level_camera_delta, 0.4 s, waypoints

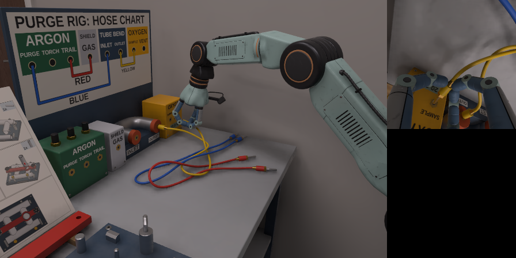R -15 365 967, -22 97 10, -41 1 -91, 6, tips 0 -15 133, 5 5 131, -6 8 131. Base. Camera 419, 1 36 93, 100 -2 0

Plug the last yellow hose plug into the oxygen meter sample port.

R490501502500500500508t500523483i477485475m522482474 B500500500
